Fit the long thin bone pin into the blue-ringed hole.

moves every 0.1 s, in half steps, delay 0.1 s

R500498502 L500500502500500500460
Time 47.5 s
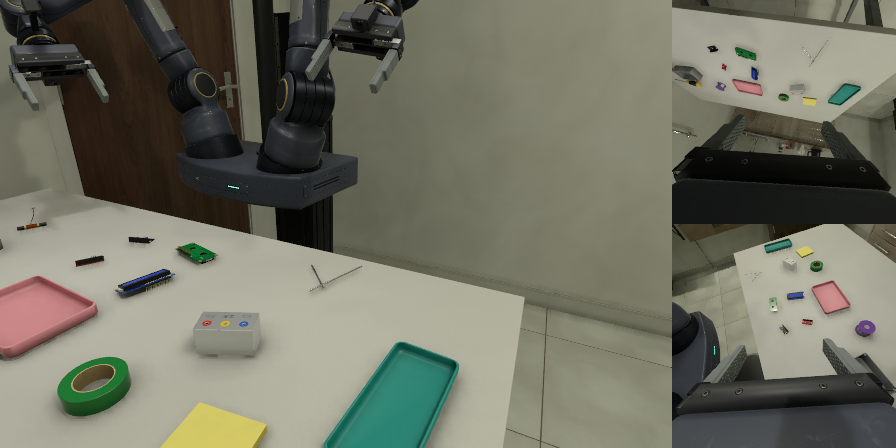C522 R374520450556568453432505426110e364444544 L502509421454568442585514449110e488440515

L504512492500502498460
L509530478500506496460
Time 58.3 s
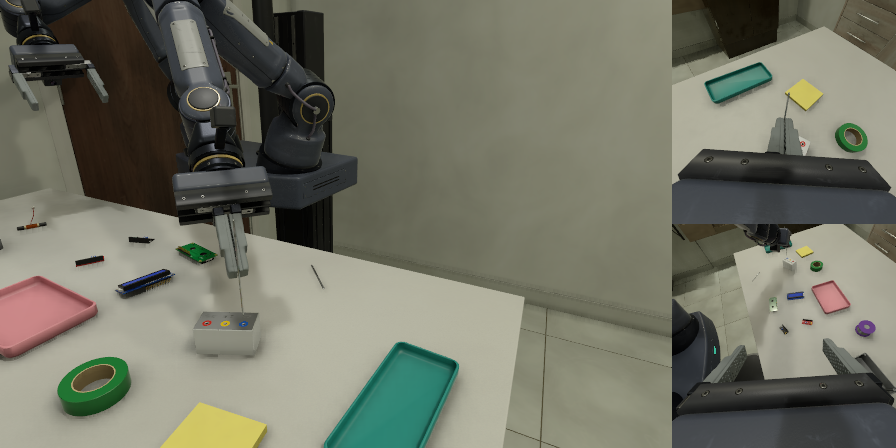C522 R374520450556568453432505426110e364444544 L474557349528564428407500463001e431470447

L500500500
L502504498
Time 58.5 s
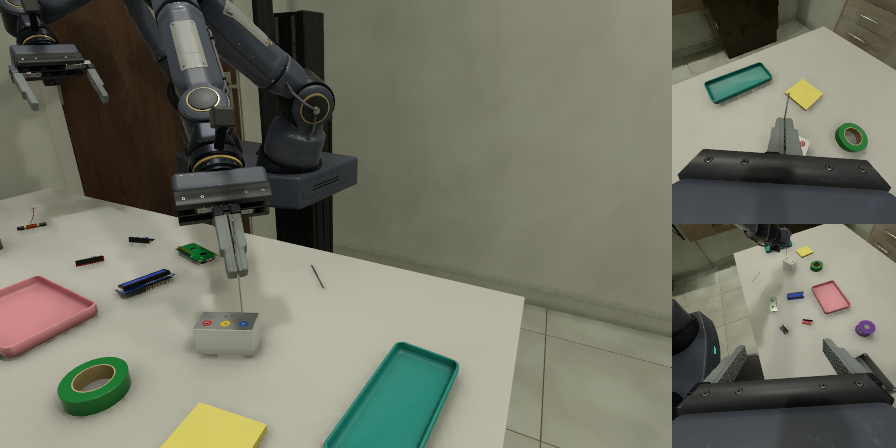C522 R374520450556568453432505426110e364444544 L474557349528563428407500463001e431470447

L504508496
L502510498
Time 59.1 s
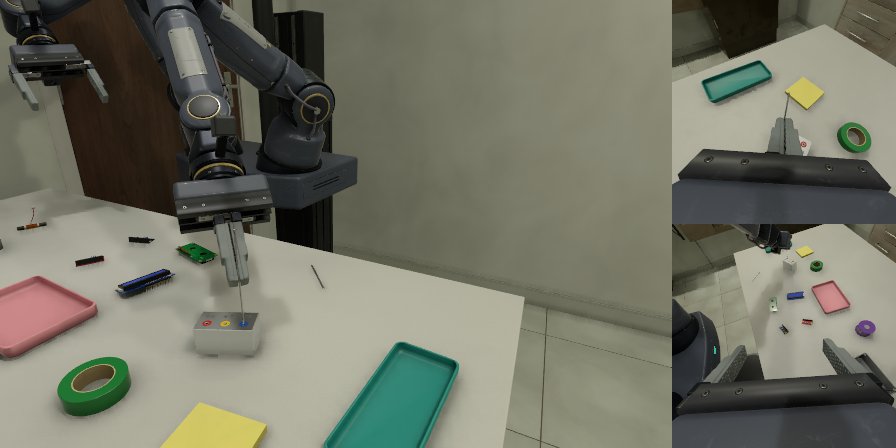C522 R374520450556568453432505426110e364444544 L474560349528564428407500463001e429473445

L502506502
L502506500
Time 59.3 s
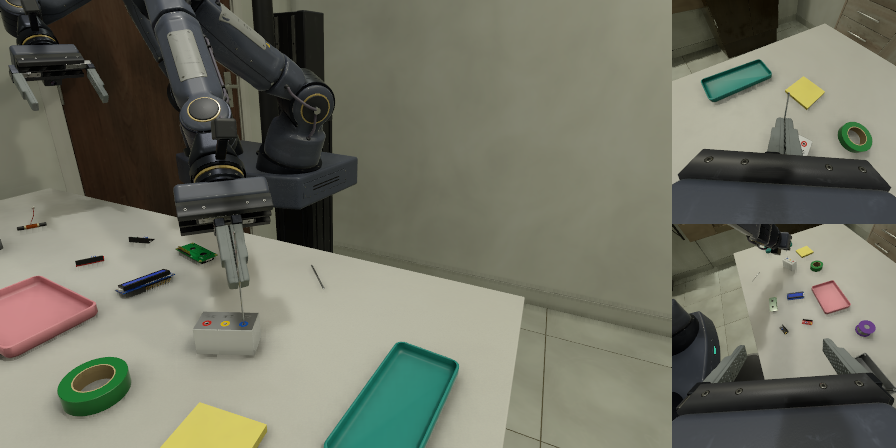C522 R374520450556568453432505426110e364444544 L474560349528563428407500463001e429474445

L502508500
L500510502
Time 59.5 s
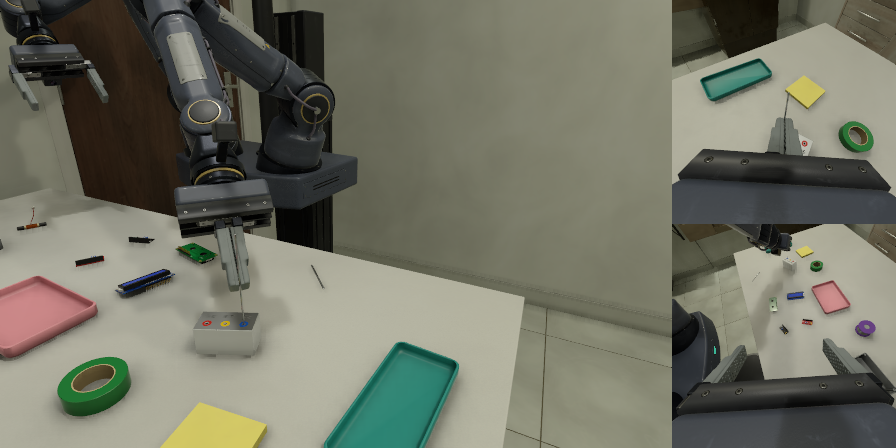C522 R374520450556568453432505426110e364444544 L474561349528564428407500463001e428475445

L500512502
L502512502
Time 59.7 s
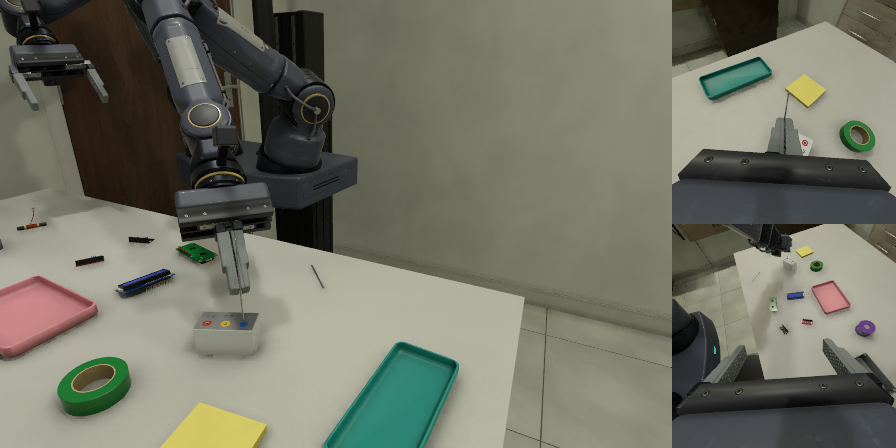C522 R374520450556568453432505426110e364444544 L474562349528564428407500463001e427476445

L502512500
L502510502
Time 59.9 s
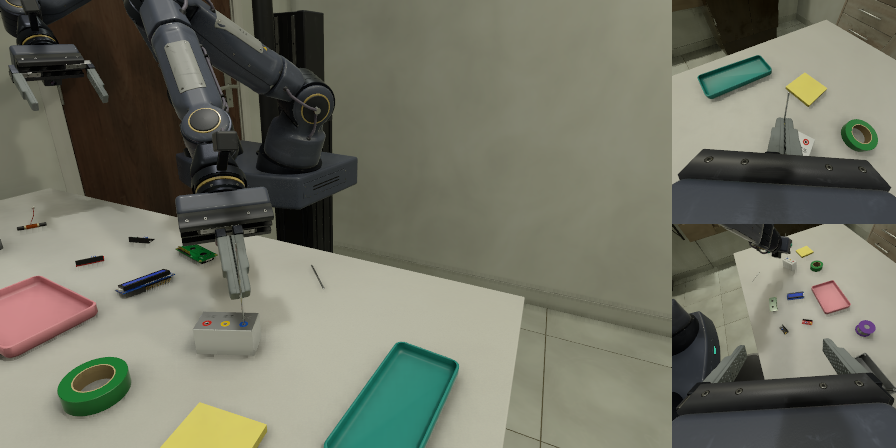C522 R374520450556568453432505426110e364444544 L474564349528564428407500463001e426478444

L500510502
L500510502
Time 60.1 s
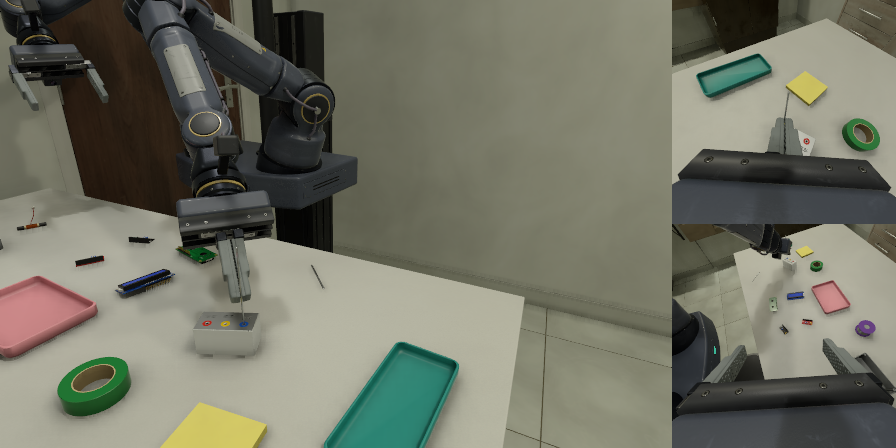C522 R374520450556568453432505426110e364444544 L474565349528564428407500463001e425480444

L500510500
L502510500
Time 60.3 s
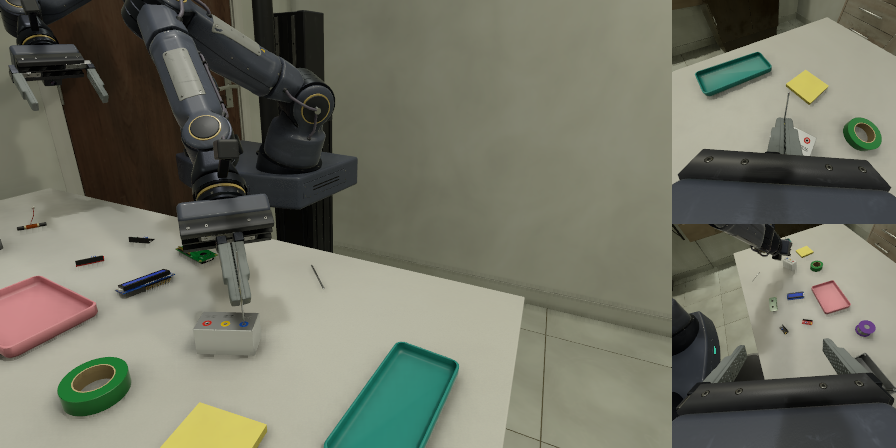C522 R374520450556568453432505426110e364444544 L474566349528563428407500463001e424481444

L502506502
L502504502
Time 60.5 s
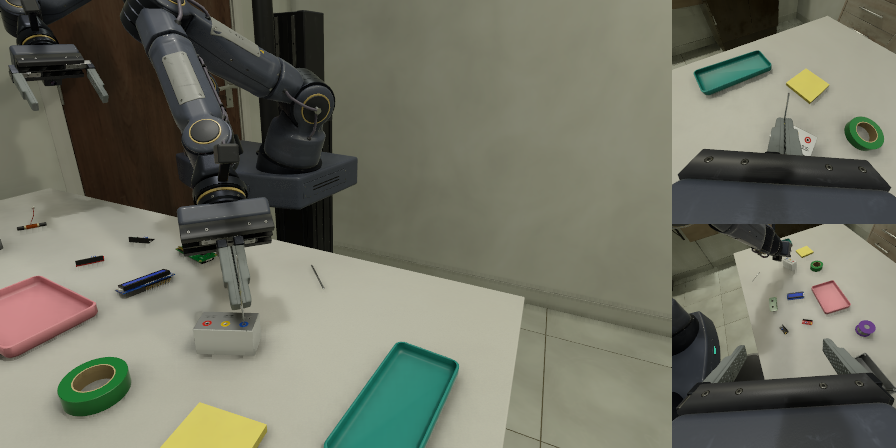C522 R374520450556568453432505426110e364444544 L474567349528564428407500463001e424482444

L502504502
L500508502
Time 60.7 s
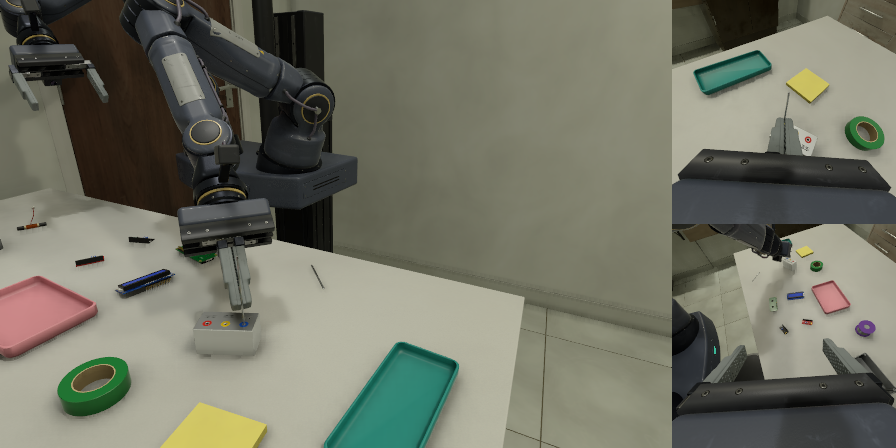C522 R374520450556568453432505426110e364444544 L474567349528563428407500463001e423483444

L502498502
hold
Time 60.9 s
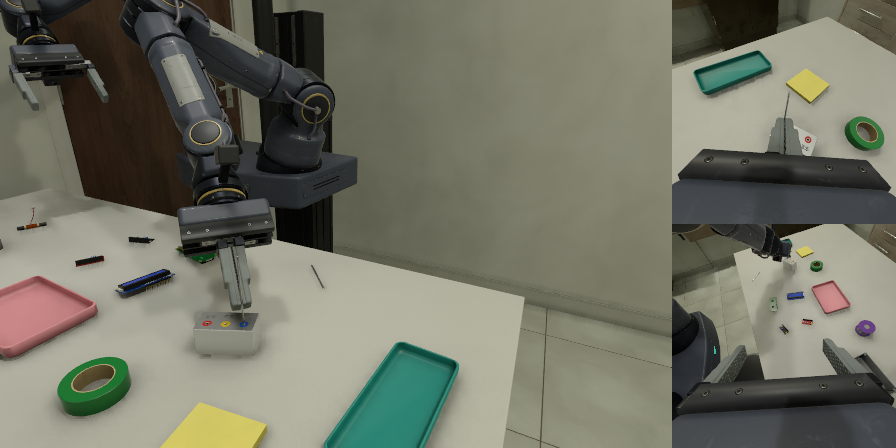C522 R374520450556568453432505426110e364444544 L474567349529563428407500463001e423484444

L502500500
hold
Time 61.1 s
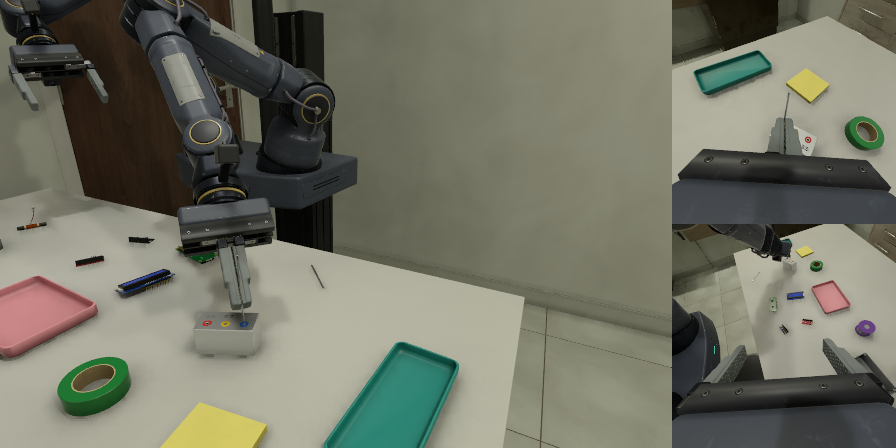C522 R374520450556568453432505426110e364444544 L474567349528563428407500463001e423483444

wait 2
L502500502500500500524
hold
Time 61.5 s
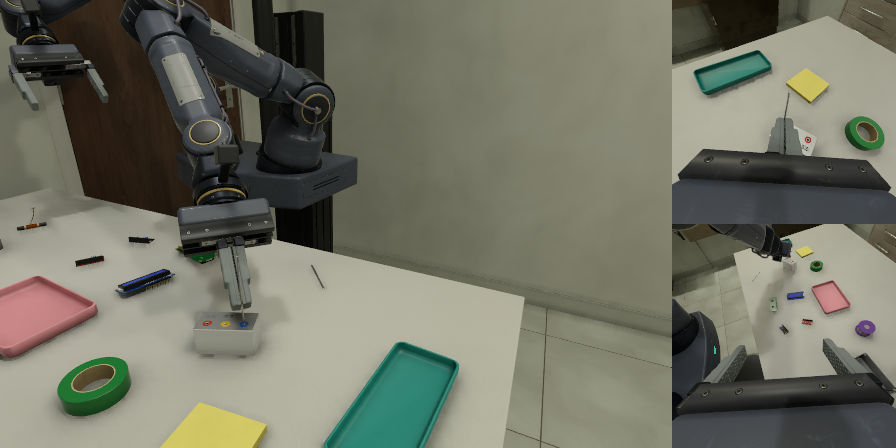C522 R374520450556568453432505426110e364444544 L474567349528563428407500463001e423483444

hold
hold
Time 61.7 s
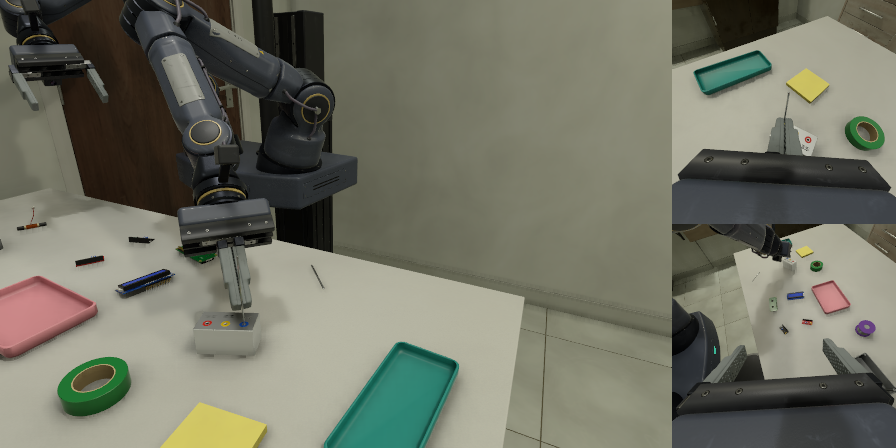C522 R374520450556568453432505426110e364444544 L474567349529563428407500463006e423483444

hold
hold
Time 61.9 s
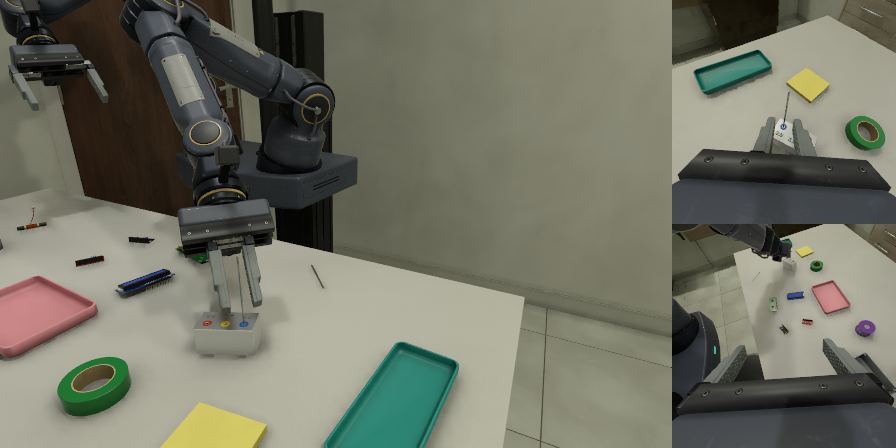C522 R374520450556568453432505426110e364444544 L474568349529563428407500463025e423483444

L498492506500500500525
L493482518
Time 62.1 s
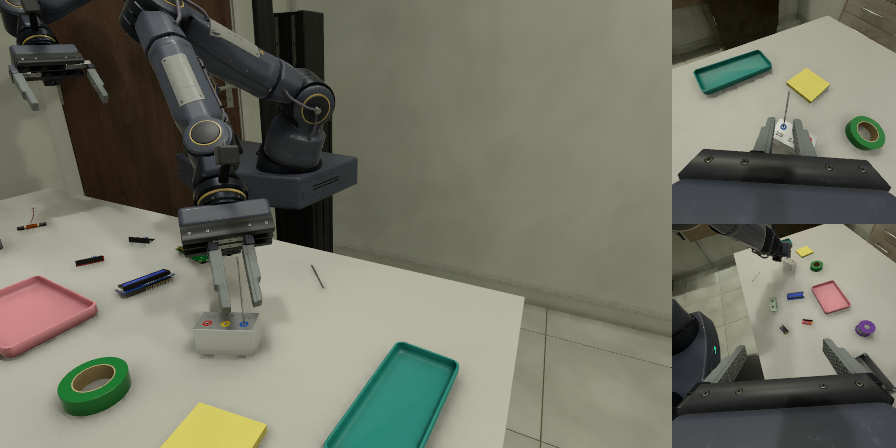C522 R374520450556568453432505426110e364444544 L474567349529563428407500463031e423483444

L489466532
L484446547
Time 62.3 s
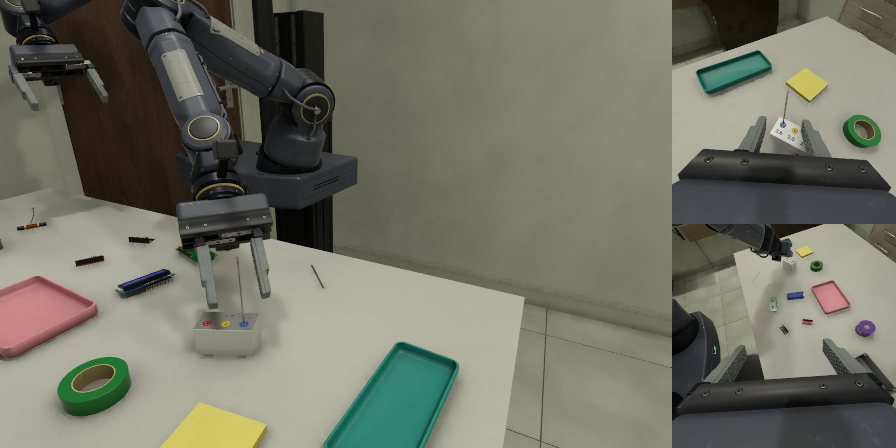C522 R374520450556568453432505426110e364444544 L473565351529563428407500463050e423482445

L482430553
L484422551
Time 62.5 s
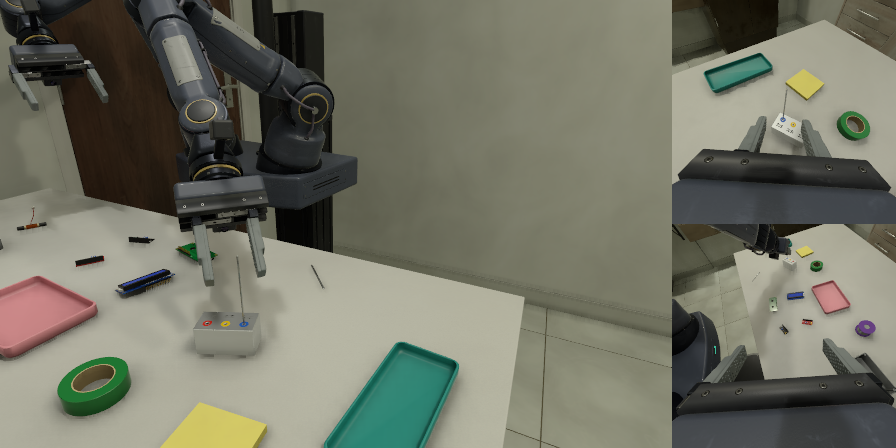C522 R374520450556568453432505426110e364444544 L471559356528563428407500463050e423476450

L486426541
L491438530
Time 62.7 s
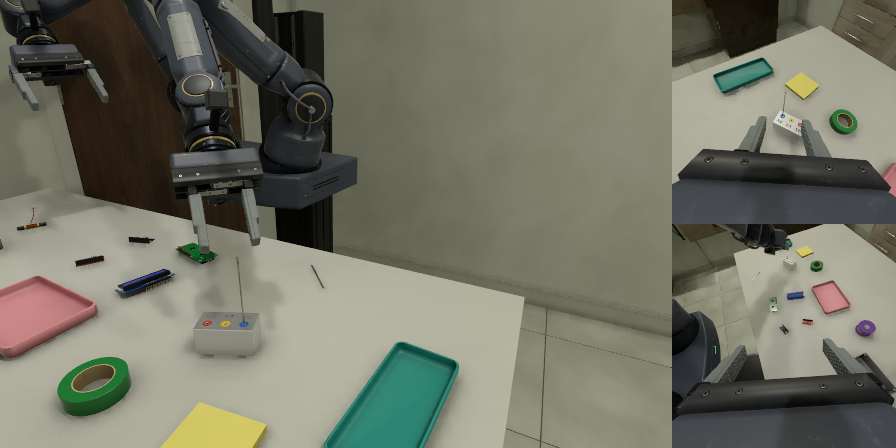C522 R374520450556568453433505426110e364444544 L469551361528563428407500463050e427467457

L495456518
L500478510
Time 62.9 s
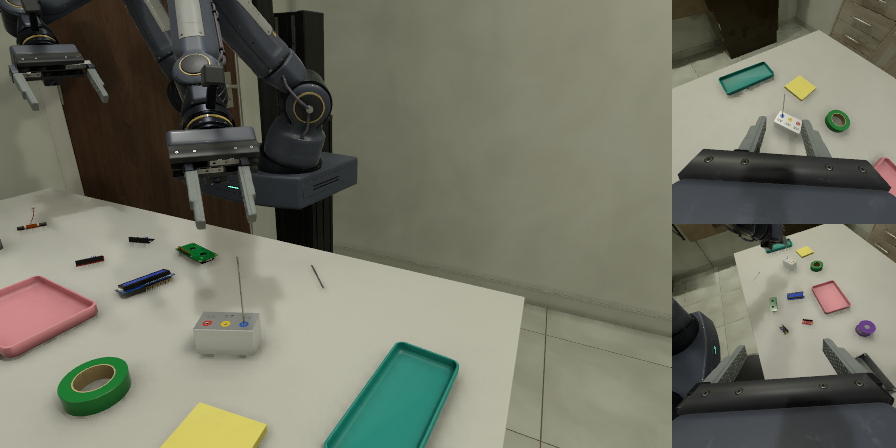C522 R374520450556568453433505426110e364444544 L468545363528563428407500463050e432459462

hold
hold
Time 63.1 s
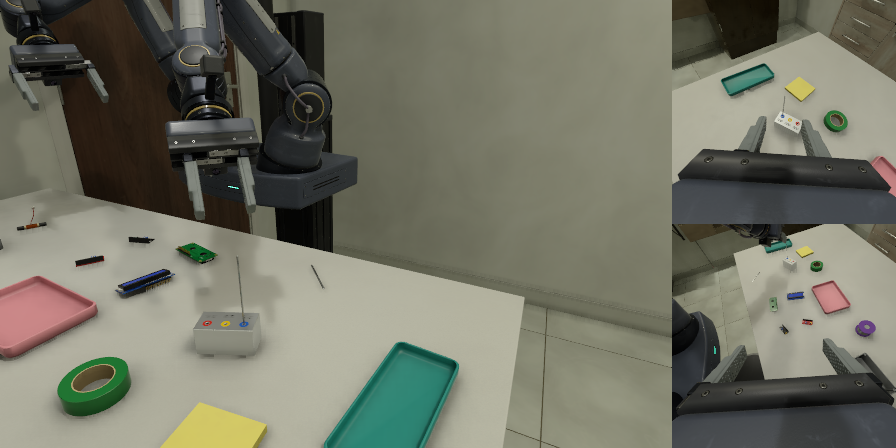C522 R374520450556568453432505426110e364444544 L468544364528563428407500463050e435456464

hold
L502498500
hold
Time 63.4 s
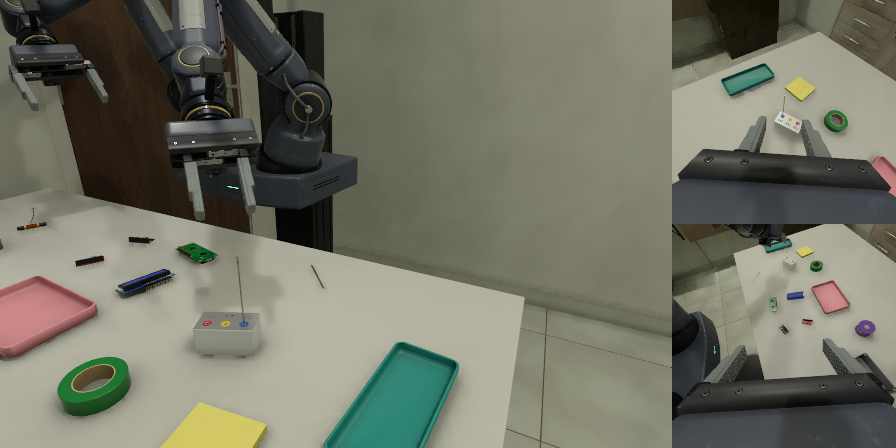C522 R374520450556568453432505426110e364444544 L468544364529563428407500463050e435456464

hold
hold
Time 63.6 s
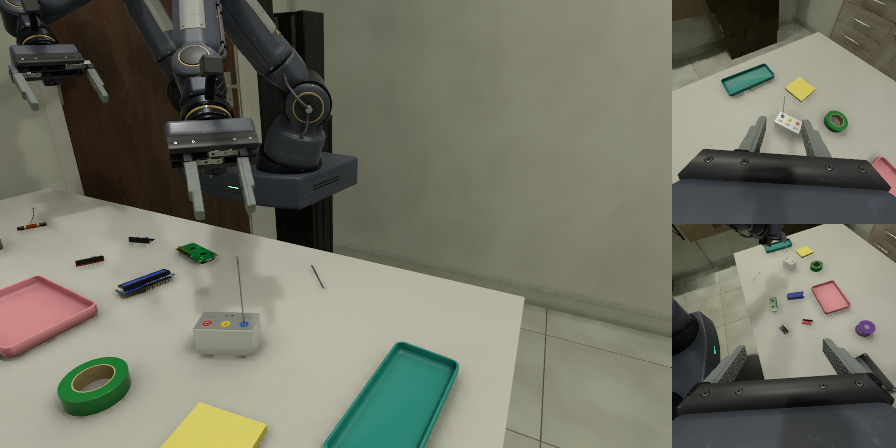C522 R374520450556568453432505426110e364444544 L468544364529563428407500463050e435456464

hold
hold
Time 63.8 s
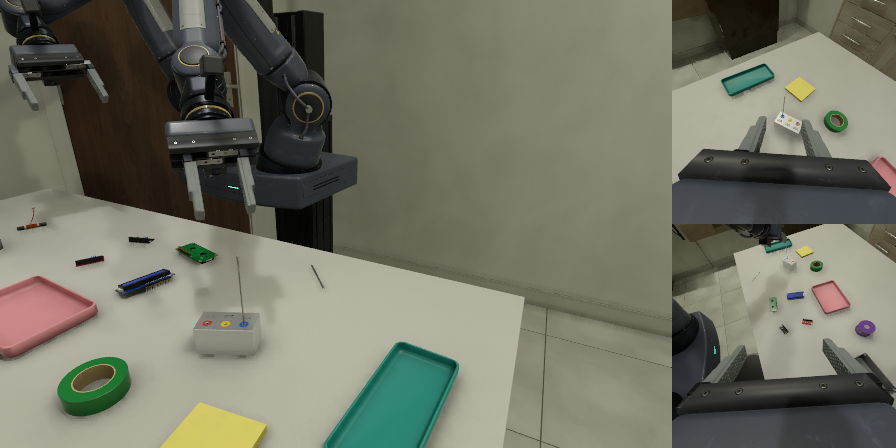C522 R374520450556568453432505426110e364444544 L468544364529563428407500463050e435456464

hold
hold
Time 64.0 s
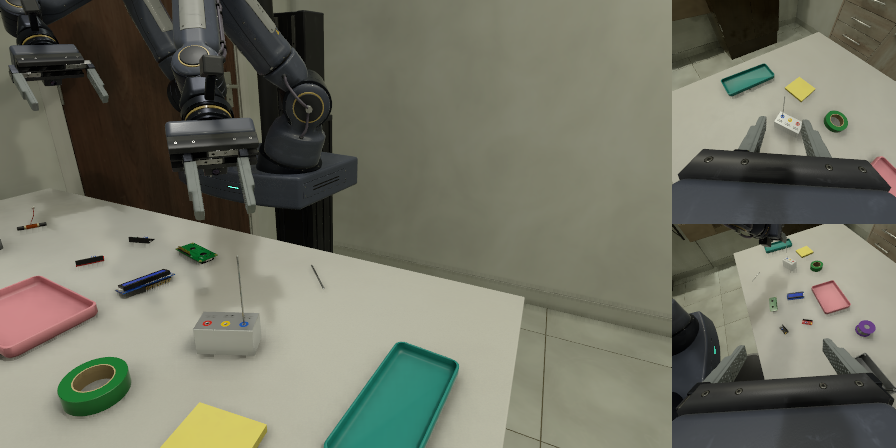C522 R374520450556568453432505426110e364444544 L468544364529563428407500463050e435456464

hold
hold
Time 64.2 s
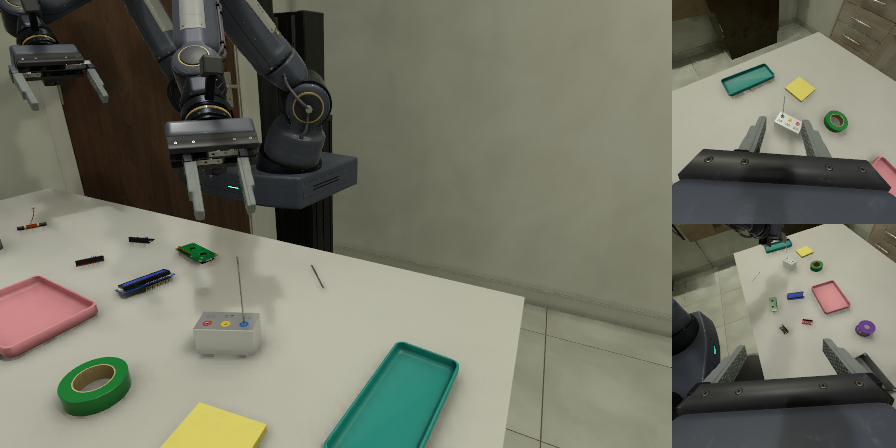C522 R374520450556568453432505426110e364444544 L468544364529563428407500463050e435456464

done
